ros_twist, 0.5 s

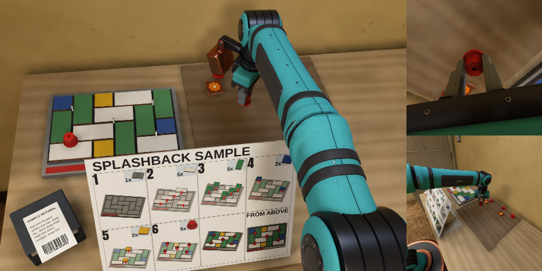R 724 -146 111, 0 0 -100, -63 77 0, 25. Base. Camera 111 231 884, 54 -24 -81, -32 -95 6

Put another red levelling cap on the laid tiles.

twist: {linear: {x: 0.074, y: 0.221, z: 0.004}, angular: {x: 0.01, y: 0.00, z: 1.28}}
gripper: {position: 0.016}
cmd_vel: {linear: {x: 0.000, y: 0.000}, angular: {z: 0.000}}
